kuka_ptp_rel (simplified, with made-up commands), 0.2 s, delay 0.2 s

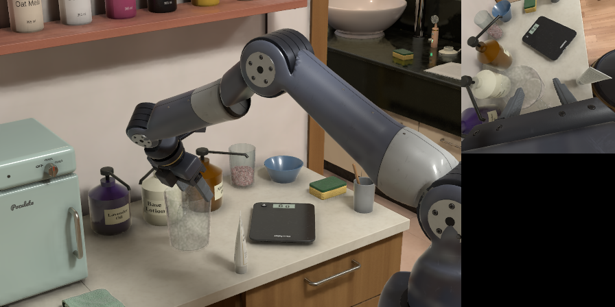R joints 25 68 46 -37 71 110, 568 -379 152, -25 -52 -82, -87 49 -5, 62. Torso joints 522. Camera 176 1042 827, 20 -91 -37, -98 -21 -2

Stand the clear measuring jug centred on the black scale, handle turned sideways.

PTP_REL {A1 0.99, A2 1.39, A3 0.57, A4 -0.64, A5 -2.10, A6 0.55}
